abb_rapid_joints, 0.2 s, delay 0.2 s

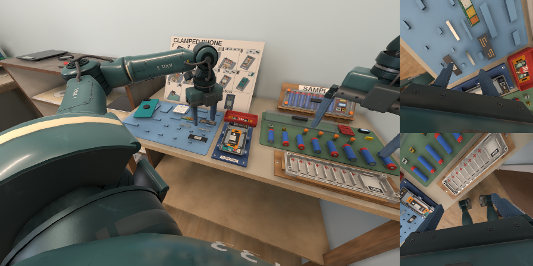R joints 111 3 -91 67 -71 98 -114, 479 38 175, 0 0 -100, 0 -100 0, 110. L joints 100 78 -92 109 -85 97 -75, 400 390 67, 1 0 -100, 96 -28 1, 58. Torso joints 247. Base. Head 48 40. Camera 86 63 384, 51 57 -64, 74 -67 0
T_ROB_R: MoveAbsJ [111.0,2.7,-90.6,67.0,-70.7,98.4,-114.3], vmax, fine, tool0;
T_ROB_R: g_MoveTo 110.0;
T_ROB_L: MoveAbsJ [100.4,77.8,-92.0,108.7,-85.3,96.7,-75.4], vmax, fine, tool0;
T_ROB_L: g_MoveTo 57.9;
Set_torso [246.6];
Set_base [0.0,0.0,0.0];
Set_head [48.1,40.1];

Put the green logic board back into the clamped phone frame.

T_ROB_L: MoveAbsJ [99.5,79.9,-91.2,102.3,-86.9,97.4,-101.6], vmax, fine, tool0;
Set_base [-0.1,0.0,0.0];
